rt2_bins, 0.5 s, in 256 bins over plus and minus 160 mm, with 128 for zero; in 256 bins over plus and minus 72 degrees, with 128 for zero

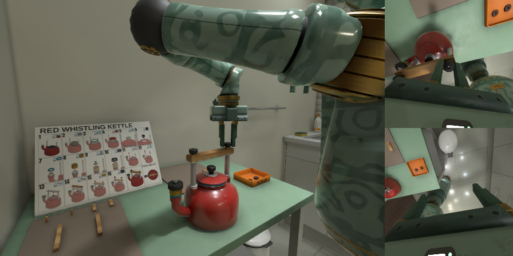R 381 -298 410, 3 1 -100, -1 -100 -1, 110. L 363 172 220, -1 1 -100, -48 -88 0, 25. Base. Camera -42 570 345, 83 -54 -13, -54 -84 0

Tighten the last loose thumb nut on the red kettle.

0 128 128 128 128 128 128 0 128 128 128 127 128 22 208 128 128 128
